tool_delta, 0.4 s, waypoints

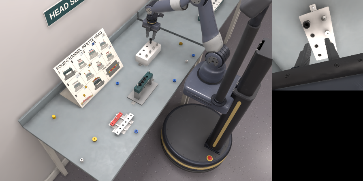R 104 1108 1305, 0 100 0, 84 0 -55, 36. Base. Camera 1262, 0 79 61, 100 -1 0

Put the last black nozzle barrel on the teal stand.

R541481520500501500500
